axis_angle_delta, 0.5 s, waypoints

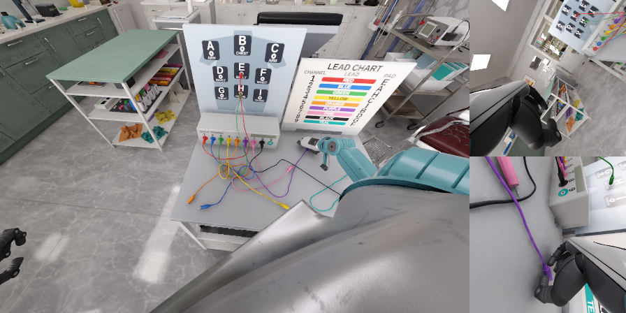R 346 -633 0, 12 -52 -85, 97 23 0, 12, tips 18 28 106, 18 67 107, 6 43 74. L 429 338 182, 55 -6 -83, -71 50 -50, 13, tips 18 -27 107, 17 -67 108, 7 -43 74. Base. Head -33 52. Camera 117 -41 598, 51 -34 -79, -55 -84 0

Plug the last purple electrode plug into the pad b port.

right position: -0.1 0.0 -0.4; rotation: 0.43 0.90 -0.01 0.2; gripper: 0.6; thumb: 0.0 0.5 0.1; index: 0.0 -0.4 0.1; middle: 0.0 0.0 -0.1
left position: 0.0 0.0 0.0; gripper: 1.2; thumb: 0.0 0.0 0.0; index: 0.0 0.0 0.0; middle: 0.0 0.0 0.0
head: 0.1 0.0
